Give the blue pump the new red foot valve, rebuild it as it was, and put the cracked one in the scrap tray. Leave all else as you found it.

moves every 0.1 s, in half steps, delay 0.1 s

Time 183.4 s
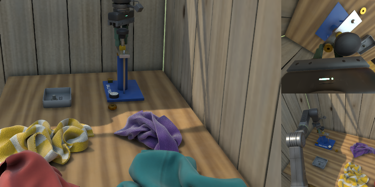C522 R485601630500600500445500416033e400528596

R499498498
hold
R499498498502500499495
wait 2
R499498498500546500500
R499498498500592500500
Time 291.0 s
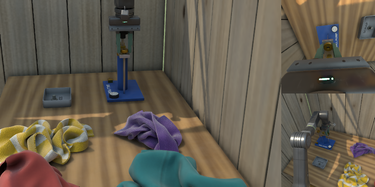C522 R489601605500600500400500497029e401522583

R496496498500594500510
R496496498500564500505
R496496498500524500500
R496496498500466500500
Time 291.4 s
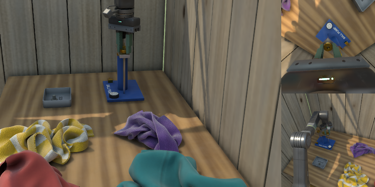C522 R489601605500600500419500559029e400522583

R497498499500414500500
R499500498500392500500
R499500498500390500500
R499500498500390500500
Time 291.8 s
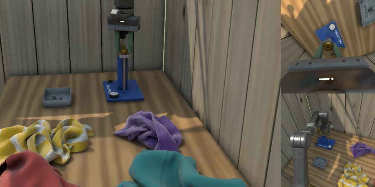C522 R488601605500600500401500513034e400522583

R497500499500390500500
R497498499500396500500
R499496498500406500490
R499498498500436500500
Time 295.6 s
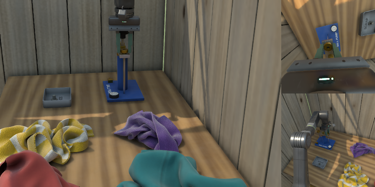C522 R489601605500600500400500507029e401522583

R497498499500594500510
R497498499500562500505
hold
R497498499500466500500
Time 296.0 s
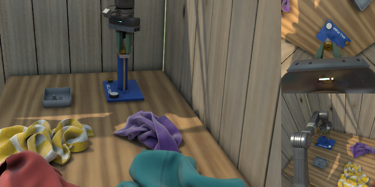C522 R489601605500600500420500560029e401522583

R499498498502416499500
R498498497502394499500
R498498497500390500500
R499500498500388500500
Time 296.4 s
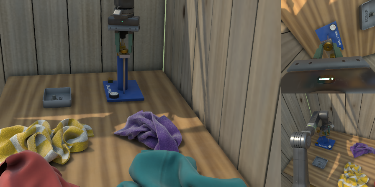C522 R488601605500600500400500503034e400522583

R499500498500390500500
R497498499500396500500
R497498499500406500490
R499498498500436500500
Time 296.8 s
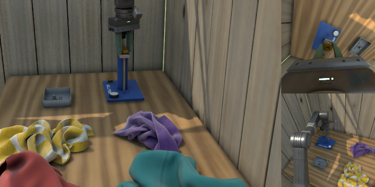C522 R488601605500600500429500430034e401522583

R499498498500470500500
R499498498500490500500
hold
hold
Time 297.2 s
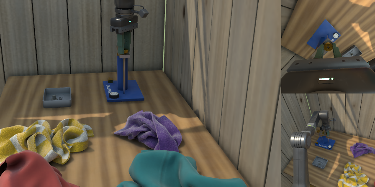C522 R488601605500600500446500416029e401522583

R497498499500500500494
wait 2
R497498499500546500500
R497498499500592500500
R499498498500608500500
R499498498500610500500
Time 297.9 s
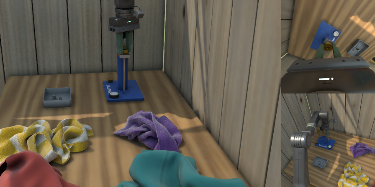C522 R488601605500600500421500439028e401522583

R499498498500612500500
R497498499500610500500
R497498499500604500500
R497498499500594500510
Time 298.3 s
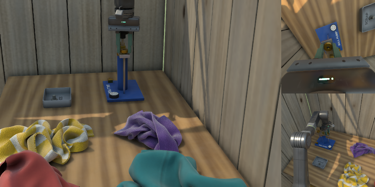C522 R489601605500600500401500517028e401522583

R497498499500564500505
R497498499500524500500
R498498497500464500500
R498498497500414500500
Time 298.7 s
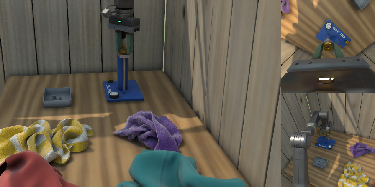C522 R488601605500600500418500557038e401522583

R499498498500394500500
R499498498500390500500
R499500498500390500500
R497498499500390500500
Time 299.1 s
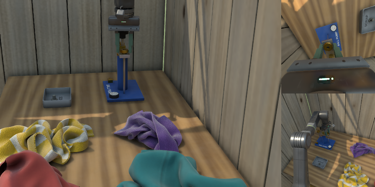C522 R488601605500600500400500492033e401522583

R497498499500396500500
R499498498500406500490
R499498498500436500500
R499498498500476500500
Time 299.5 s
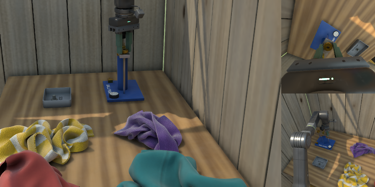C522 R488601605500600500435500424033e401522583

R497498499502536499500
R497498499502586499500
R497498499500606500494
R499498498500610500500
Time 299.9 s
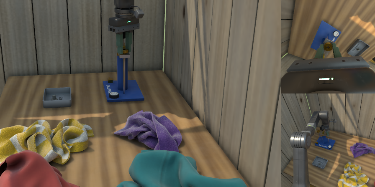C522 R488601605500600500415500447029e400522583

R499498498500610500500
R497498499500610500500
R497498499500604500500
R497498499500594500510
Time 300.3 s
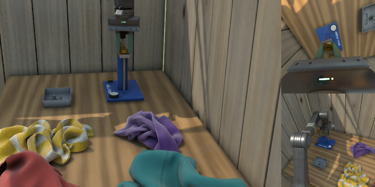C522 R489601605500600500401500517029e401522583

R496498498500564500505
R496498498500524500500
R496498498500466500500
R497498499500416500500
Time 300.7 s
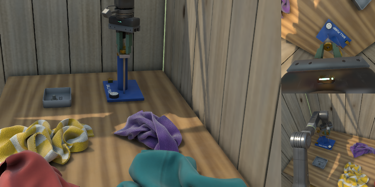C522 R489601605500600500420500560029e400522583

R499498498500394500500
R499500498500390500500
R499498498500390500500
R499498498500390500500
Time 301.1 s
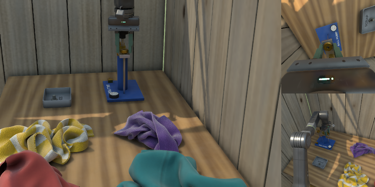C522 R488601605500600500400500492034e400522583

R499498498500394500500
R499498498500406500485
R497498499500438500500
R496498498500470500500
